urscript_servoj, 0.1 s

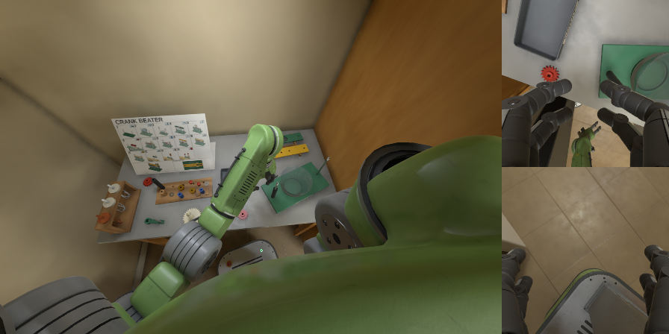R joints 0 -13 -13 19 133 26 82, -171 -260 565, -40 -25 -88, -64 76 8, 126, tips 18 -74 147, 18 74 147, -18 74 147, -18 -74 147. L joints -53 -12 86 37 123 144 -87, 340 -153 1068, 1 0 -100, 13 -99 0, 30, tips 19 23 146, 18 -23 146, -18 -23 147, -18 23 147. Torso joints 831. Base. Head -20 60. Camera 93 -24 1661, 47 -17 -87, -34 -94 0
servoj([0.0016, -0.2292, -0.2241, 0.3386, 2.3293, 0.4621, 1.4397]) # right
rq_move(0) # right
set_thumb([0.018, -0.074, 0.147]) # right
set_index([0.018, 0.074, 0.147]) # right
set_middle([-0.018, 0.074, 0.147]) # right
set_ring([-0.018, -0.074, 0.147]) # right
servoj([-0.9318, -0.2111, 1.5097, 0.6456, 2.1414, 2.5169, -1.5113]) # left
rq_move(194) # left
set_thumb([0.019, 0.023, 0.146]) # left
set_index([0.018, -0.023, 0.146]) # left
set_middle([-0.018, -0.023, 0.147]) # left
set_ring([-0.018, 0.023, 0.147]) # left
set_torso([0.831])
set_base([0.000, 0.000, 0.0000])
set_head([-0.3483, 1.0482])

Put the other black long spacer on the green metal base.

servoj([-0.0009, -0.2285, -0.2243, 0.3374, 2.3320, 0.4611, 1.4397]) # right
servoj([-0.8169, -0.3279, 1.5343, 0.7418, 2.1220, 2.5359, -1.6432]) # left
set_thumb([0.018, 0.024, 0.146]) # left
set_ring([-0.018, 0.022, 0.146]) # left
set_base([0.000, 0.000, -0.0001])
